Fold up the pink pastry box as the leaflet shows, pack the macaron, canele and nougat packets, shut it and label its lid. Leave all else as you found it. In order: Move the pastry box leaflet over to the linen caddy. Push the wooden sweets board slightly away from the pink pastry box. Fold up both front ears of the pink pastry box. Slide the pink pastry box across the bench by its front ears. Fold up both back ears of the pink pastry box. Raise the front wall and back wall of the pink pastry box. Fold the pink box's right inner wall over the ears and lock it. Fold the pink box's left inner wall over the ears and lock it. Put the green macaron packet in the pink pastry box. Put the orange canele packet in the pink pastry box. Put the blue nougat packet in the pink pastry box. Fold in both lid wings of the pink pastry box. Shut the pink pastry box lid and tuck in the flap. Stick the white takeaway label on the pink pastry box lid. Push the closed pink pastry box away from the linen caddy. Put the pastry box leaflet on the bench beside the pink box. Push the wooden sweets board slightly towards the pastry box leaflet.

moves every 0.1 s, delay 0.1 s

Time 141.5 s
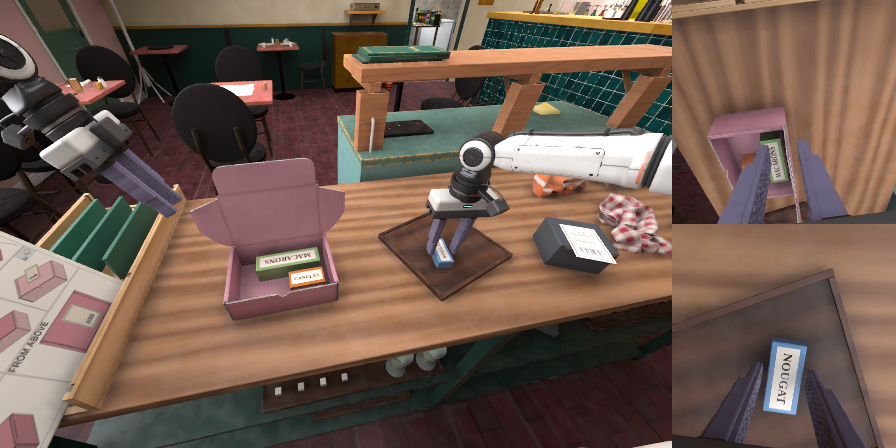C542 R568622361500600500400500495048e608531302 L422577352542591508479501598030e390530273 E488542

Re501500499
R500500500500500501497
hold
R500500500500501500497
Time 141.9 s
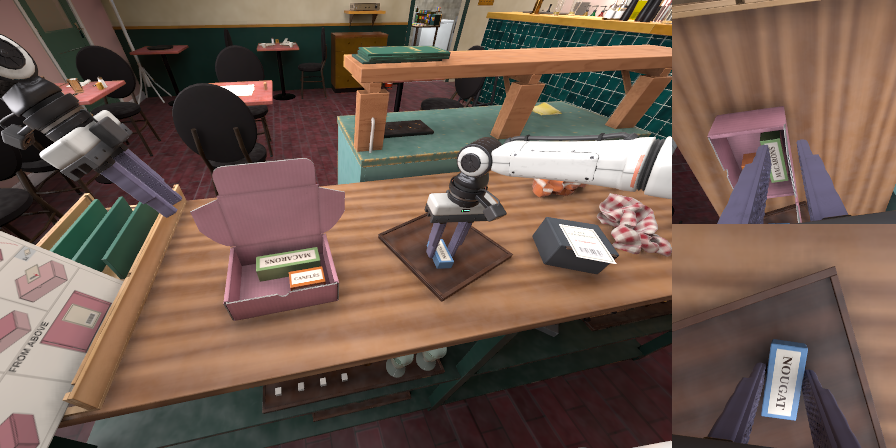C542 R568623361500600500400500495042e608532303 L422577352542591508479501598030e390530273 E488542

hold
R500499500500500500497
hold
hold
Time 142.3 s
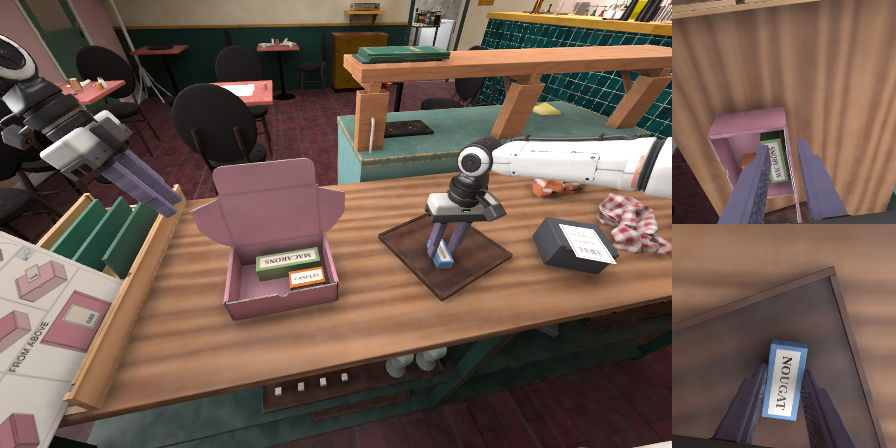C542 R568623361500600500400500496037e608532303 L422578352542591508479501598030e390530273 E488542

hold
R500500500500500500497
R500500500500500500496
R500500500500500500508
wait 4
R500479500
R498459500500498500500
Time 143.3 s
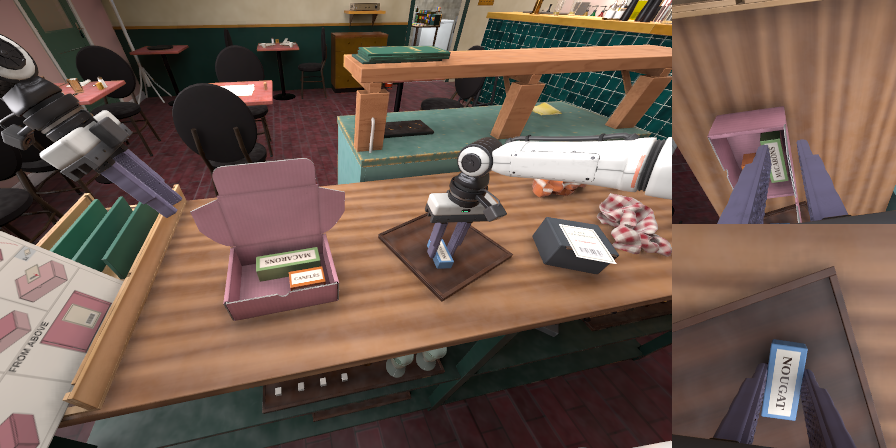C542 R568622361500600499400500496036e608532302 L422578352542591508479501598030e390530273 E488542

R490452497500491500500
R481458494500483499500e495481500
R471473492500475499500
R464488490500469500500
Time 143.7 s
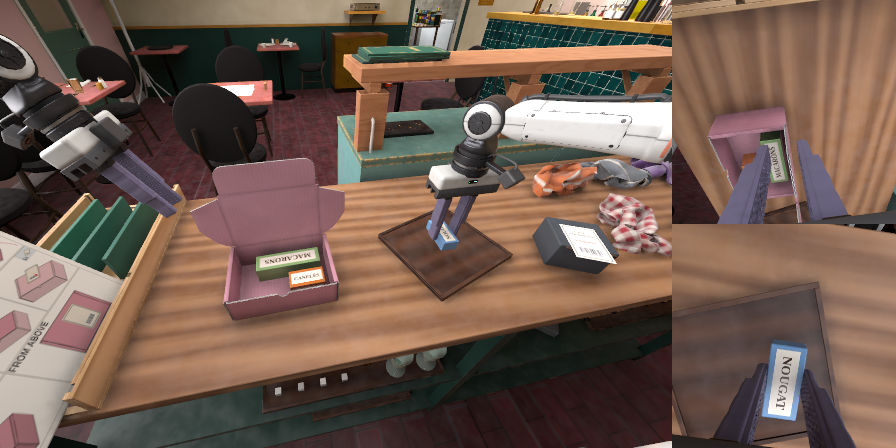C542 R562603360500600501403500478036e609525301 L422577352542591508479501598030e390530273 E488542

R462497489499467500500
R462500490499466500500
R462501489500466501500e482497511
R462500489500466501500
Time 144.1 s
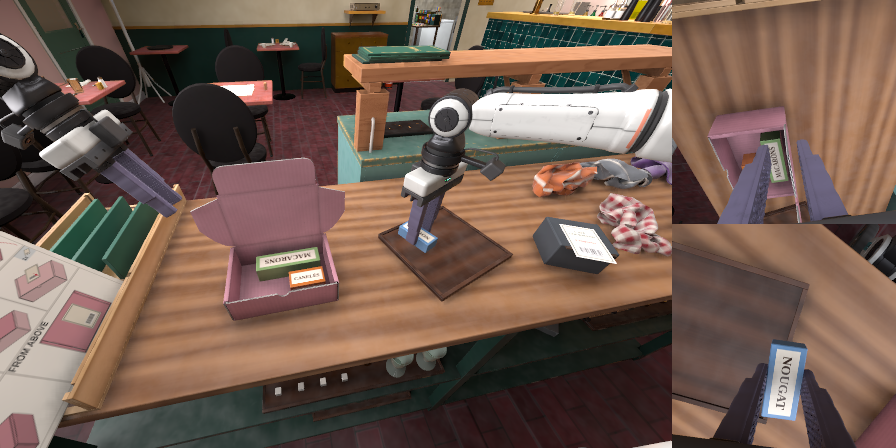C542 R543602354500600500430500428036e600523307 L422577352542591508479501598030e390530273 E488542

R462500489500467500500
R461501490500467500500
R460500490500466501500
R459500489500467501500e473498510
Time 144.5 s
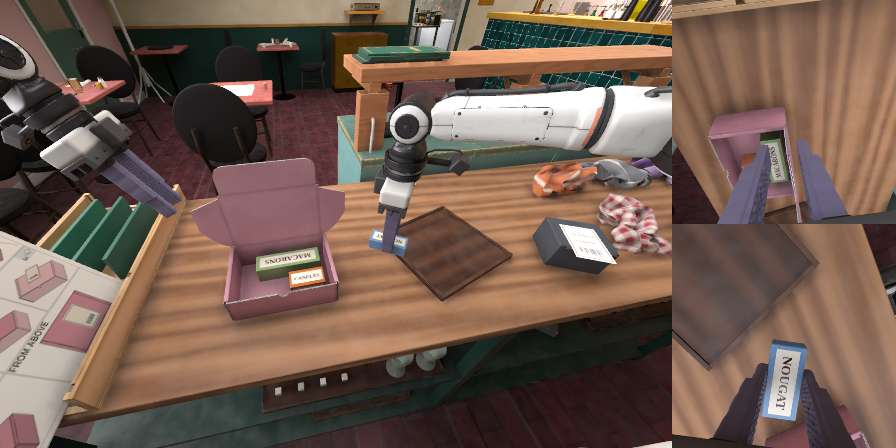C542 R526602350500600500475500403036e590524312 L422578352542591508479501598030e390530273 E488542

R456500488500469500500e468497510
R453500487500473500500e465500510
R453501488500480501500e464501509
R455501490500487501500
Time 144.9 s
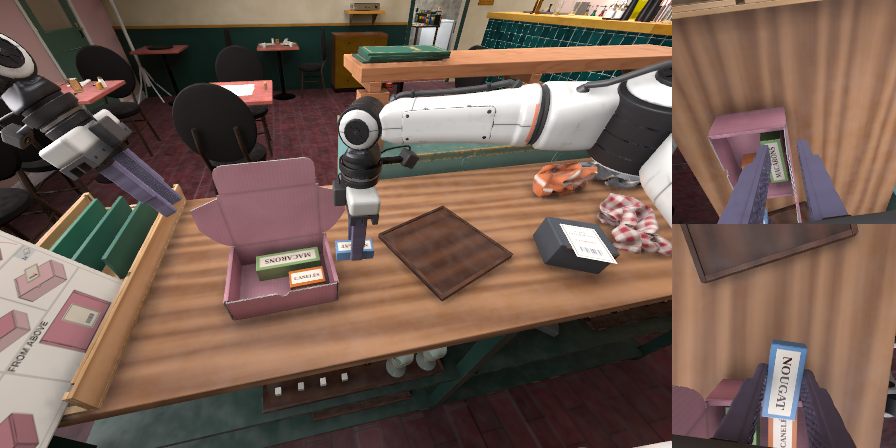C542 R506602344500600499515499401036e574523316 L422577352542591508479501598030e390530273 E488542

R457501491501493501500
R458501490
R459501491
R459501491e460501499
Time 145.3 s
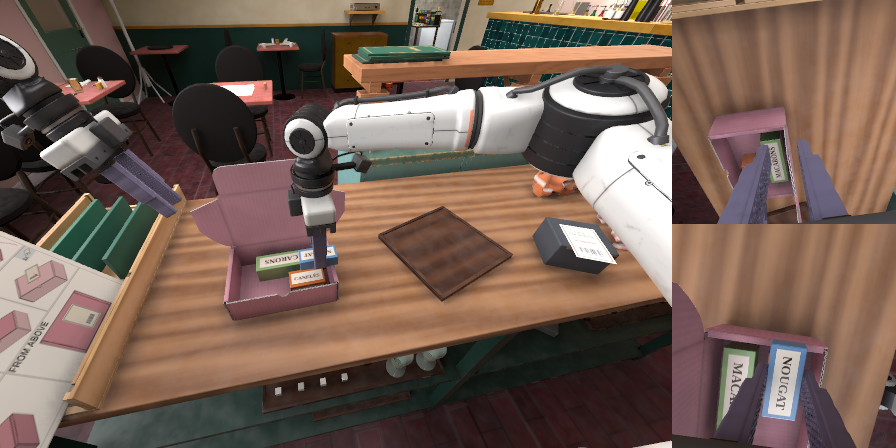C542 R490603341500600500521500402036e562524318 L422578352542591508479501598030e390530273 E488542

R459501491e460502497
R459500491e459503495
R459501491e460506493
R462501492e462504491
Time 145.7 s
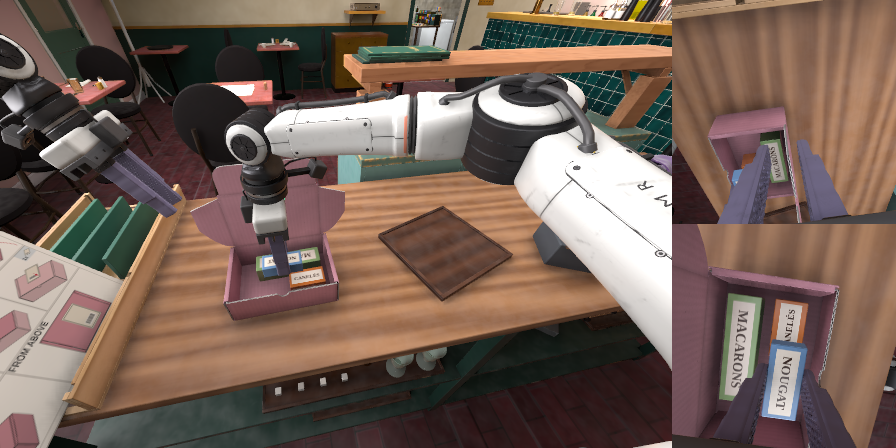C542 R472603337500600500521500402036e545525316 L422577352542591508479501598030e390530273 E488542

R477500495e477502494
R492499498
hold
R501500501
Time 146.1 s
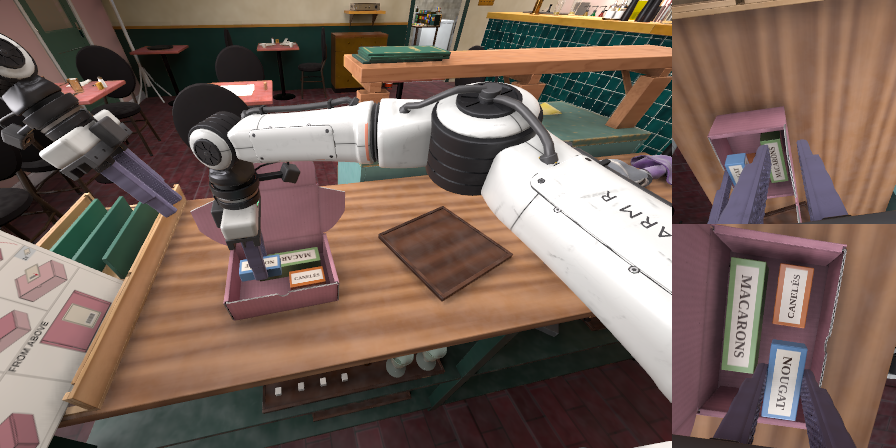C542 R463604335500600500521500402036e535527314 L422577352542591508479501598030e390530273 E488542

R500503501
R500518501
R501534500500500499500
R501539500
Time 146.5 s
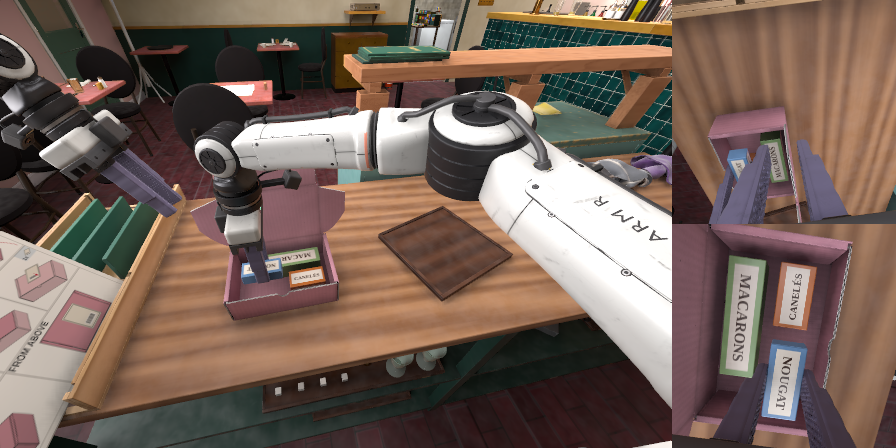C542 R463609335500600500521500402036e535529314 L422577352542591508479501598030e390530273 E488542

R500535500500500500500
R500527500e498511499
R500519500e498508500
R500509500e499506501
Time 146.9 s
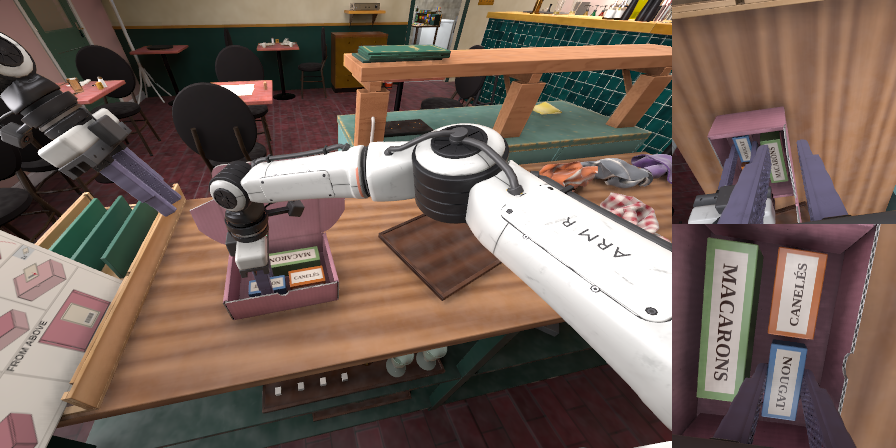C542 R463622335500600500521500402036e533536314 L422577352542591508479501598030e390529273 E488542

Re501502500
hold
hold
R500499500500500500510 L500499501
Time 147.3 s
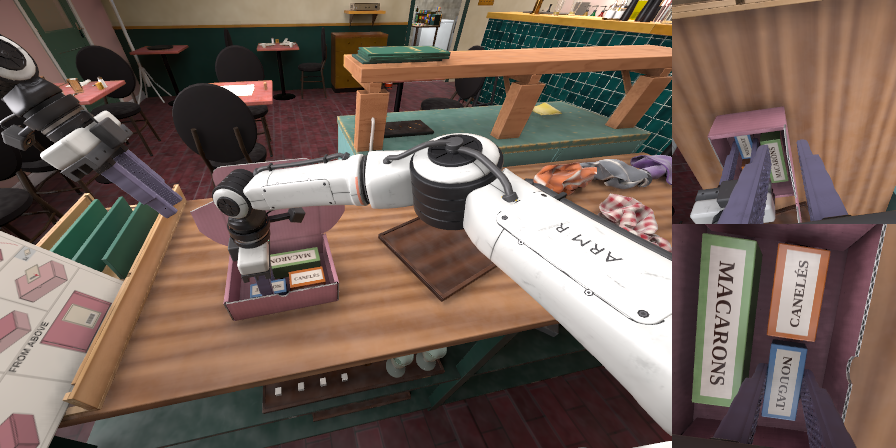C542 R464625335500600500521500402036e533539314 L422578352542591508479501598030e390530273 E488542

R500496500500500500508 L500499502
R500479500
R501460500
R503452501500500501500e508471501
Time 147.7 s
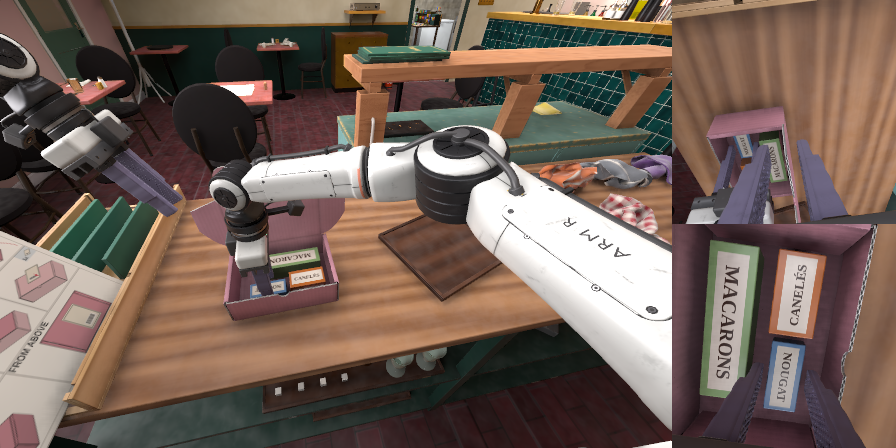C542 R463619335500600500521500402044e534537314 L422577353542591508479501598030e391530273 E488542

R508454503499500502500
R520463508498500504500
R531472513497500507500
R537478516497500509500
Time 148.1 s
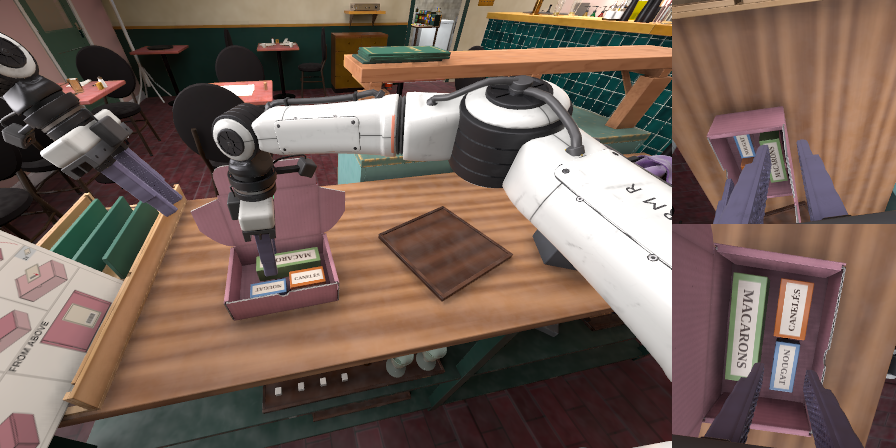C542 R470600338495600499521500402044e542526316 L422577353542591508479501598030e391530273 E488542

R539480516498500510500e556495504
R539481516498500510500e553496500
R539481516497500509500 L500500500
R539481516497500509500
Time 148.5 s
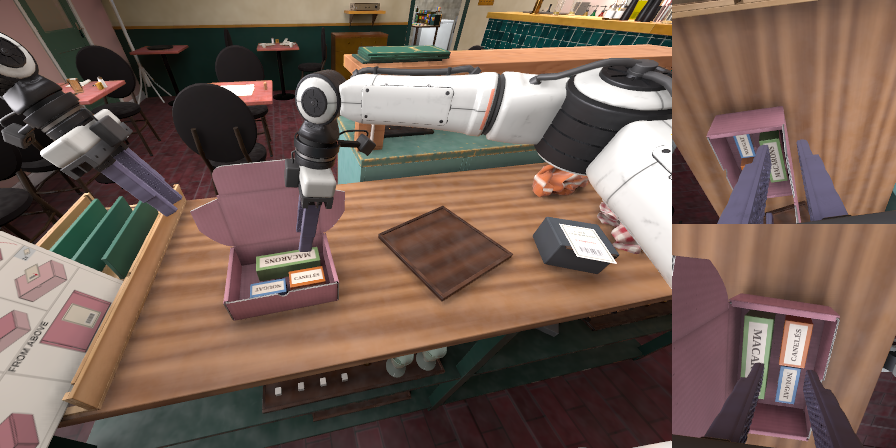C542 R487591345480598496521500402044e566523317 L422577353542591508479501598030e391530273 E488542

R539481516497500509500
R539481516497500509500
R538482518497500509500e532503490
R533483524498500508500
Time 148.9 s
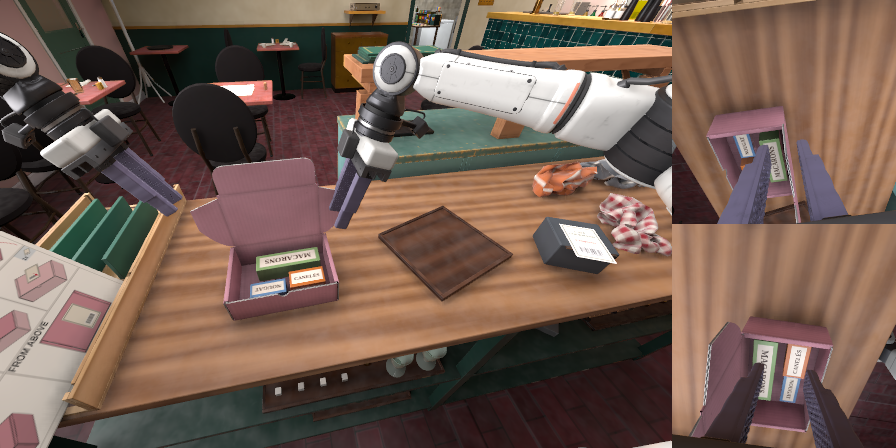C542 R504583352466594492521499402044e585526314 L422577353542591508479501598030e391530273 E488542

R525485533498500506500
R512491541499500503500
R501496543
R497498528
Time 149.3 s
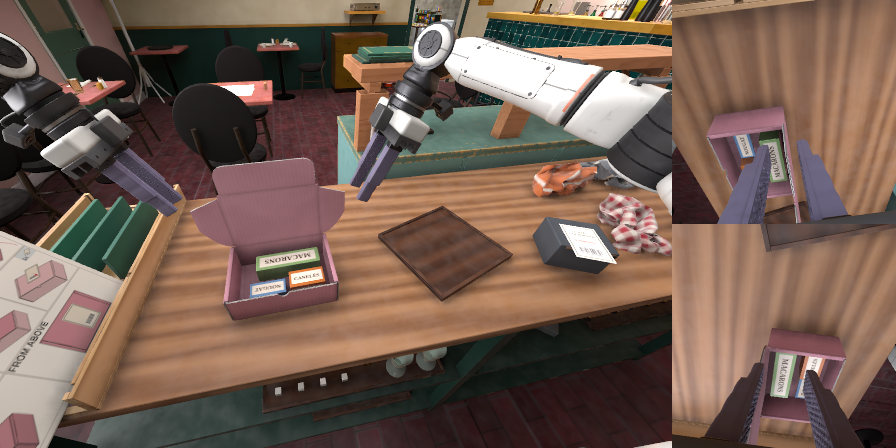C542 R513577367459590489521498402044e587527314 L422577353542591508479501598030e391530273 E488542

hold
hold
hold
hold
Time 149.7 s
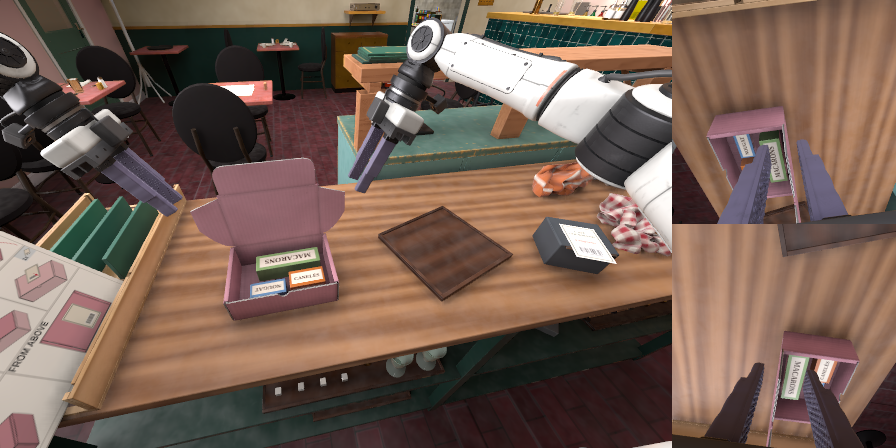C542 R512577372459591490521499402044e579527316 L422577353542591508479501598030e391530273 E488542

hold
R494512501499500500482 L505512502499500500496
R488524502498500500500e488509504 L510524503498500500500
R485530500e490511504 L512530504
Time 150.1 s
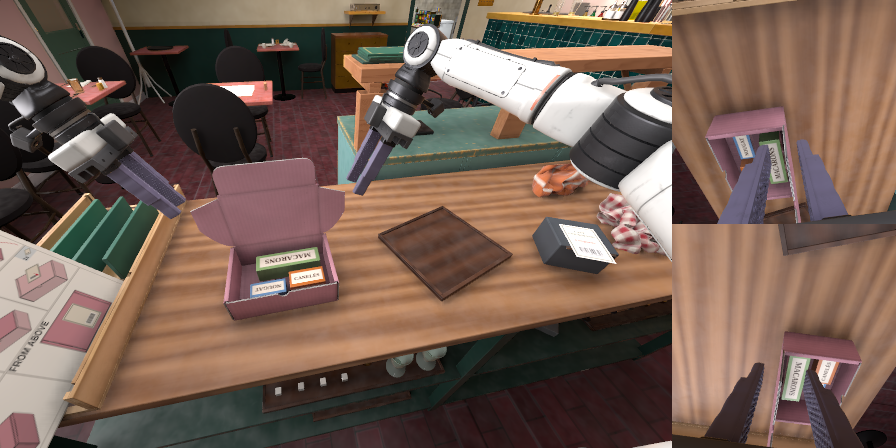C542 R510580372459591489521498402044e578528317 L423581353542591507479502598030e391531274 E488542

R487527497e495510503 L512527503
R493517497500500500500 L508516501
L503505500
hold
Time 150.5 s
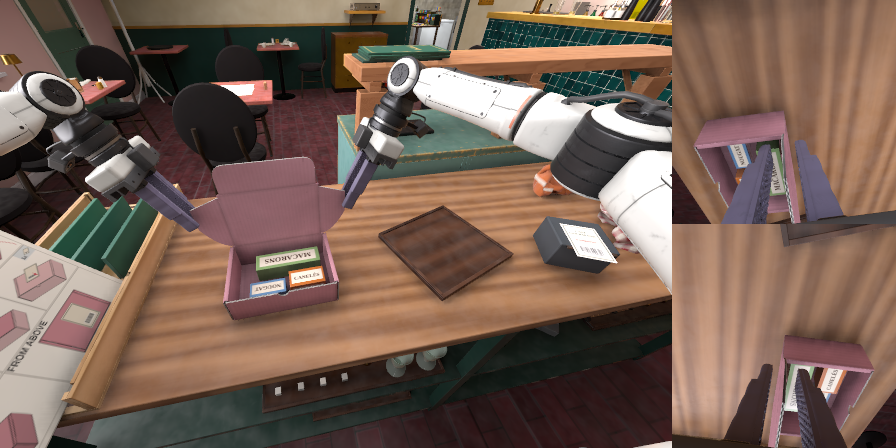C542 R506589371459591488521496402026e576532317 L427589354542591506479503598026e392535275 E488542

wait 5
L500499500
hold
hold
hold
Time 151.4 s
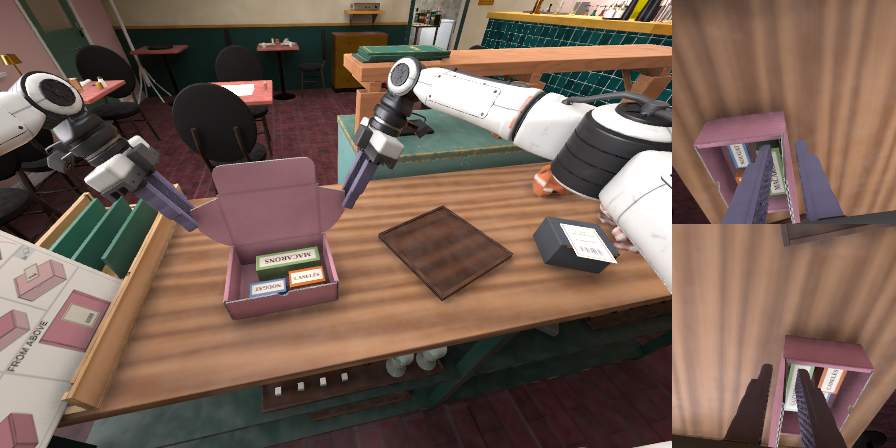C542 R506589371459591488521497402026e576532317 L427589354542591506479503598026e392535275 E488542

R499500500500500500474 L500500500500500500474
hold
R500500500
hold
hold
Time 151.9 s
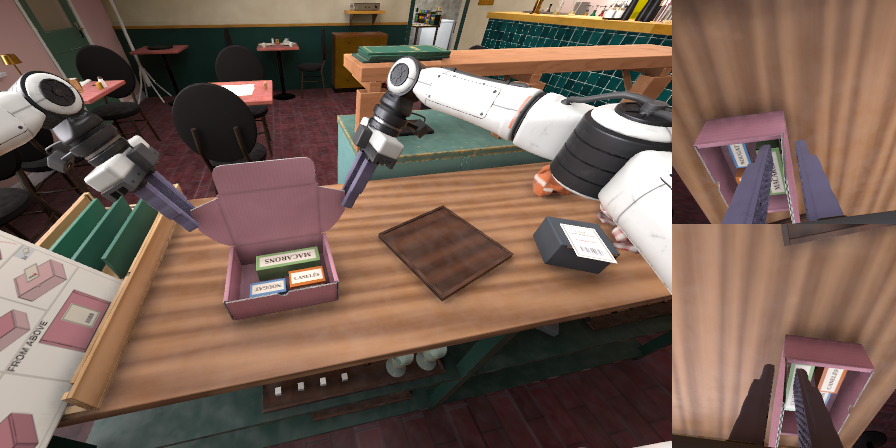C542 R506589372459591488521497402011e576532317 L427589354542591506479503598015e392535275 E488542

hold
R500500497500506500500 L501500497500494500500
R501500492500516499500 L502500492500483500500
R501500487501526499500 L505500488500474501500e473495472
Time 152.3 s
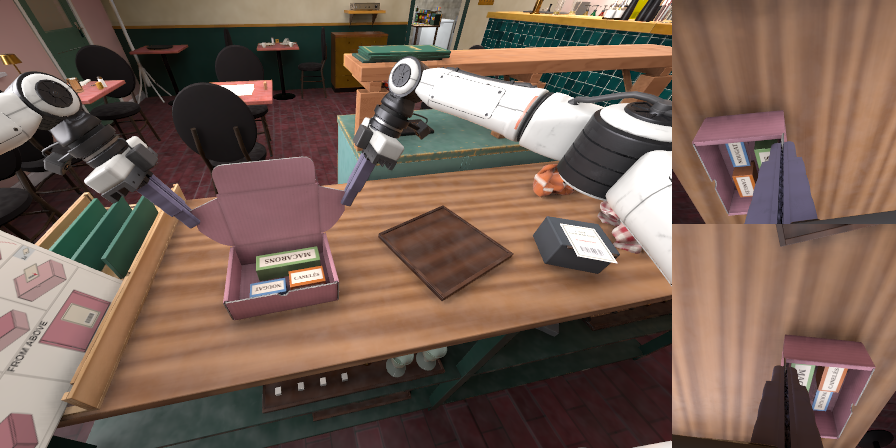C542 R506589370459591493510497401002e581531316 L428589352540591511467503594001e388535271 E488542

R499500483500532499500 L508500485500469501500
R497500482500534499500 L511500484500466501500
R495500482499535499500 L513500486499465500500
R493500482499535499500e505479494 L514500488499466500500
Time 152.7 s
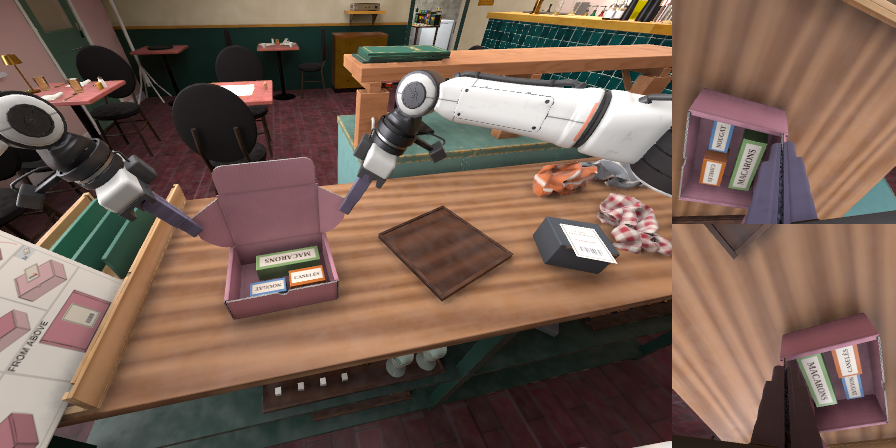C542 R506589364460591513468499405002e592528312 L431589347530591528430501572001e379533261 E488542

R490500483499535499500 L516500489499466500500
R488500484499535499500 L517500490499465500500
R487501485500535500500 L518501492500465500500
R487502486502534501500 L519502493503466500500
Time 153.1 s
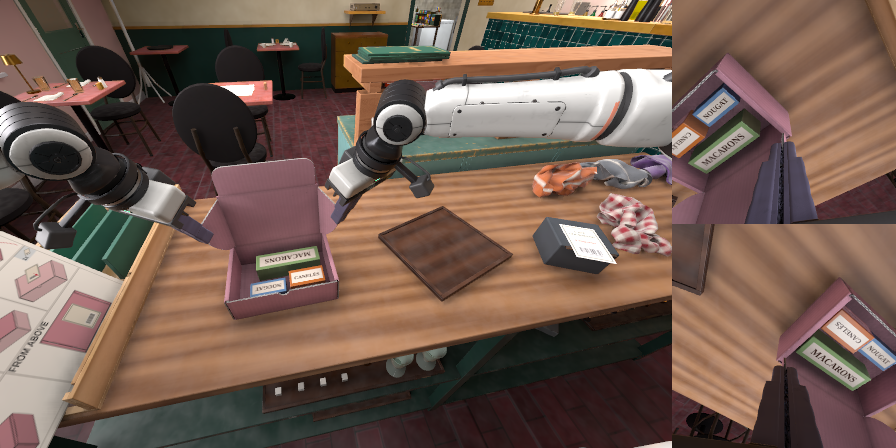C542 R500590356475590534420500440002e589518311 L439589342508590542402500520001e380529261 E488542

R486504487504533502500 L519504494505467500500e520490523
R488506487508530504500 L517506493509471500500
R491509486512525505500 L515509492513477500500
R496513486516516506500e473500505 L511513490517484501500
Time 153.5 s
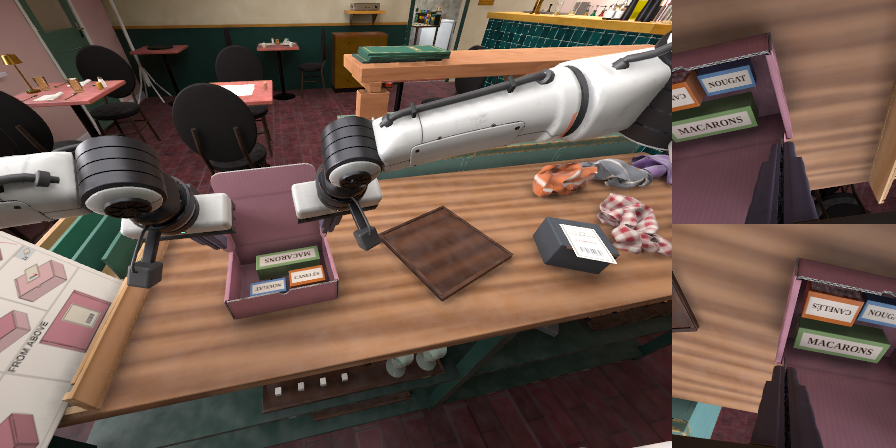C542 R496591351488585552403500477002e578514313 L445591340489585552402500480001e386526268 E488542

R500516487520507506500 L506516488521493503500
R503519488523502505500 L503519488523499505500
R503521489523501505500 L502521489523500506500
R503521492524499504500e466533508 L501521490523501507500e514532513
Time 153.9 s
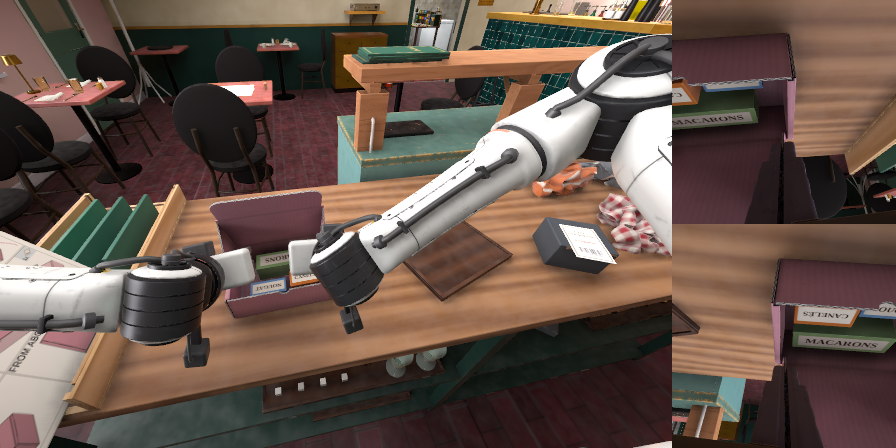C542 R495599346487562578401496486001e567519316 L448598335479562576404504471001e390534273 E488542

R505522494524496502500e465539505 L499522492523504509500e513536510
R504517495519496500500e477536502 L499517494517505508500e508532503
R501507497508498499500e491521500 L499508497507502504500
R500501499e501505500
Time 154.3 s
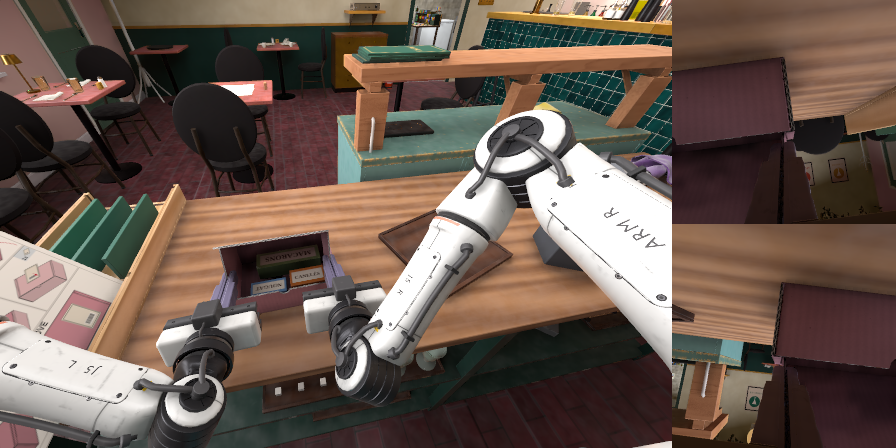C542 R497606343480533592402498480002e554535319 L448606332479533592403501477001e395549277 E488542

Re502498500
hold
L500500500499500500515
hold
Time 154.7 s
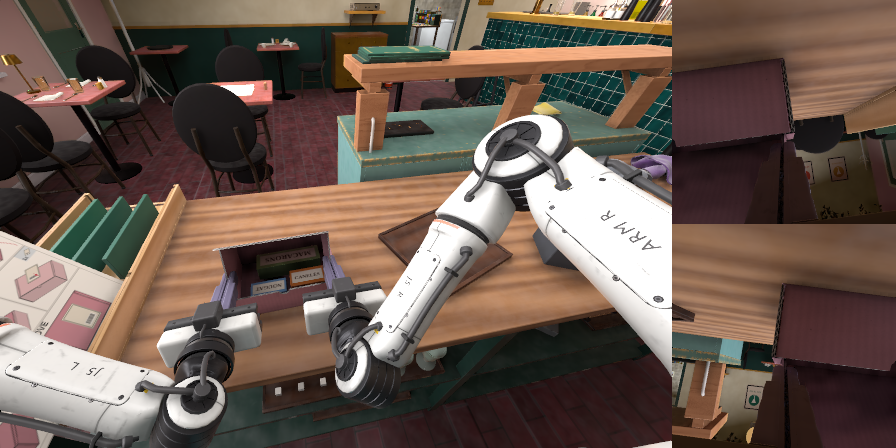C542 R497606343480534592402499480002e554536319 L448606332479534592403501477001e395550277 E488542

hold
L500500500
L502500492497500499500
L505499477492500498500
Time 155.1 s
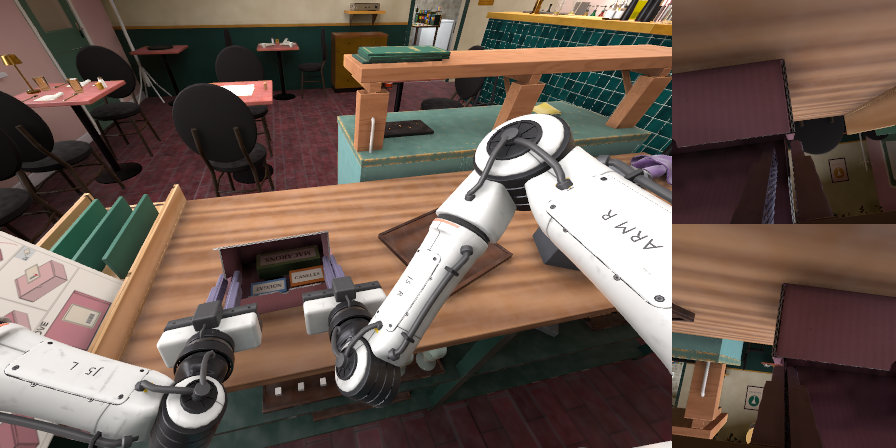C542 R497606343480534592402499480002e554536319 L448606330479536591403501477016e395550276 E488542

L495498473486496496500e490491493
L474498483480488494500e479482484
L466495495479488494500e472474476
L472490502482496495500
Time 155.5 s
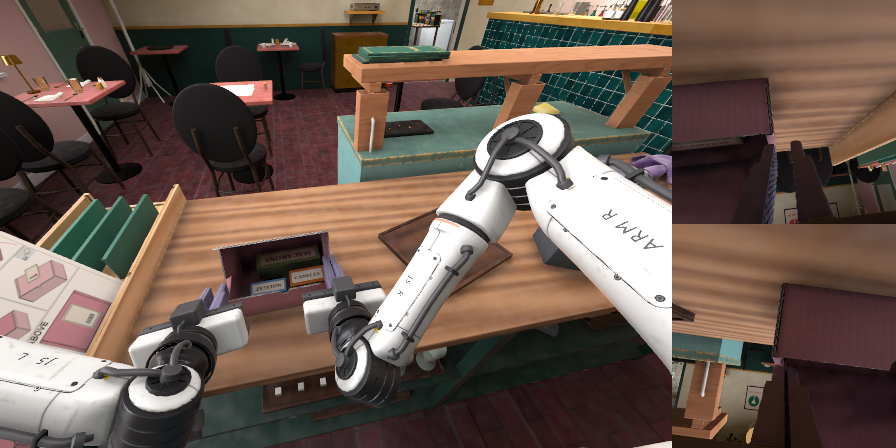C542 R497606343480534592402499480002e554536319 L442606323473557578406501467016e390546273 E488542

L479487506484502496500
L482486507485504495500
L487489505489504496500
L494494502495502498500
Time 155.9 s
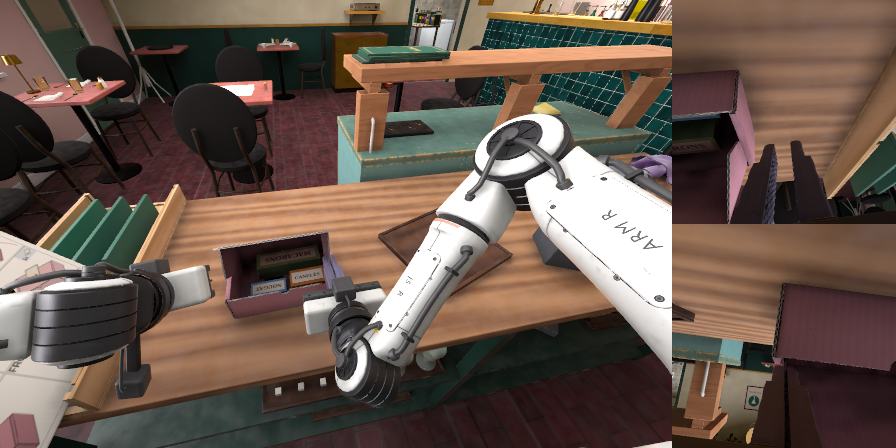C542 R497606343480534592402499480002e554536319 L433600325479575563405500469016e378535260 E488542

hold
hold
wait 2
L500501500
hold
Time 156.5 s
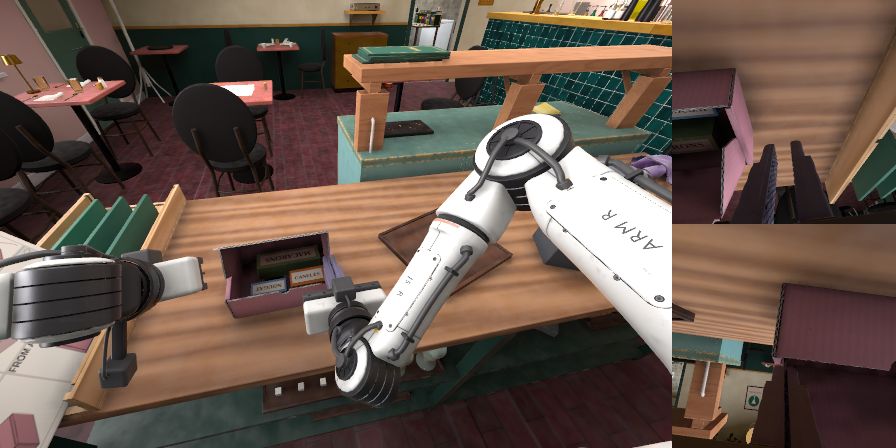C542 R497606343480534592402499480002e554536319 L432599325481576561405500470016e377533257 E488542

L500501500
hold
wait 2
L498486502492511504540
L498471505485522508500
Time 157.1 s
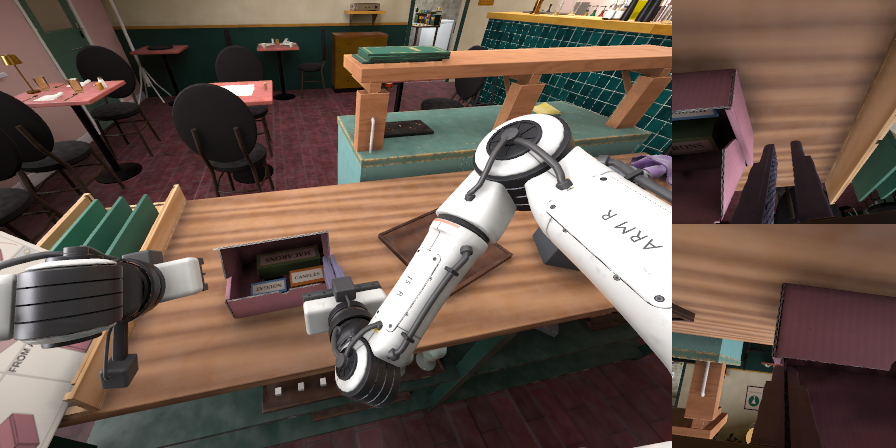C542 R497606343480534592402499480002e554536319 L432598326482579559403496476016e376531256 E488542

L499464506483527509500
L501466504483528509500
L504467503484529509500e508476503
L507468501485529509500
